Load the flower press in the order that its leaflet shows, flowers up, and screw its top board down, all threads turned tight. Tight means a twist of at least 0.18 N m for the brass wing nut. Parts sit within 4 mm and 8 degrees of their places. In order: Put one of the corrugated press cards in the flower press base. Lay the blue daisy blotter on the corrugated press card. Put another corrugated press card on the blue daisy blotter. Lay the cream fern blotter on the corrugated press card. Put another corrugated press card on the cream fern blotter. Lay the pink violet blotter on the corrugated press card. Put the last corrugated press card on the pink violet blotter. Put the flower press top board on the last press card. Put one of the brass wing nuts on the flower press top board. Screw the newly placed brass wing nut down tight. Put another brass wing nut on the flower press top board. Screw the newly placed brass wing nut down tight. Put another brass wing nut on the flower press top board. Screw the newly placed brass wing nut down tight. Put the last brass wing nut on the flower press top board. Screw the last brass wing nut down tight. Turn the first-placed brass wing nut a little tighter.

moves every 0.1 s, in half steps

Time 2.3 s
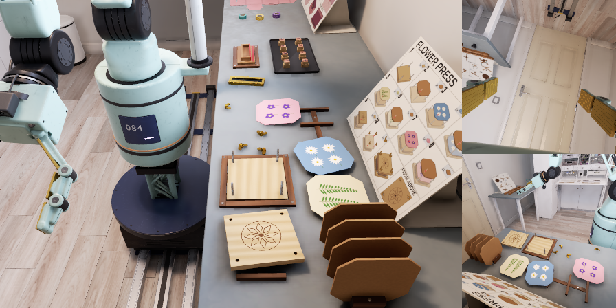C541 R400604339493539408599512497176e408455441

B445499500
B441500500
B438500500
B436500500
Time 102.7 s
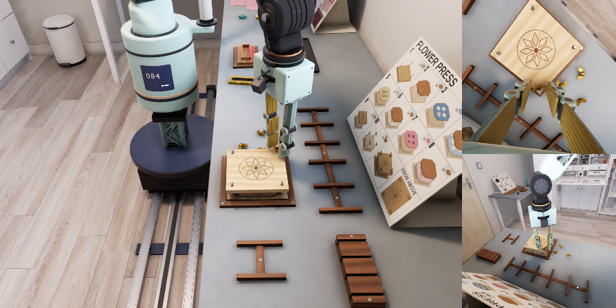C541 R523648435500600500441500580038e477486511

R500500500500418500500
R500500500500420500500
R500500500500418500500
R500500500500418500500
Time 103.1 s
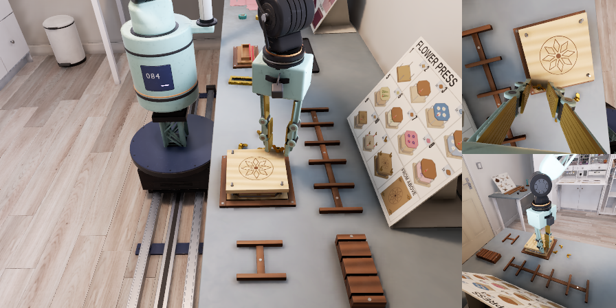C541 R523648435500600500405500530038e477486511

R500500500500420500500
R500500500500418500500
R500500500500418500500
R500500500500420500500
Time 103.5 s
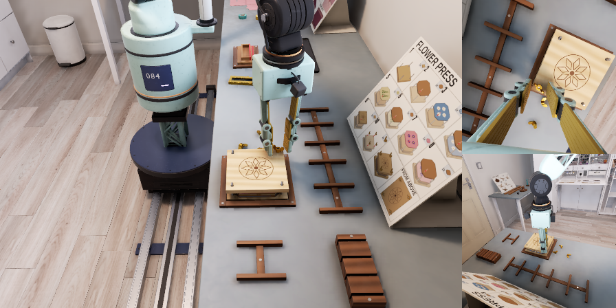C541 R523648435500600500405500469038e477486511

R500500500500420500500
R500500500500418500500
R500500500500418500500
R500500500500418500500
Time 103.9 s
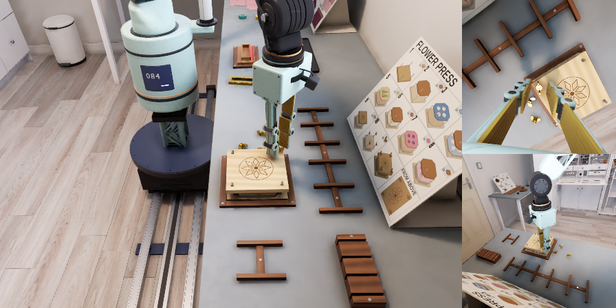C541 R523648435500600500441500419038e477486511

R500500500500418500500
R500500500500418500500
R500500500500418500500
R500500500500420500500
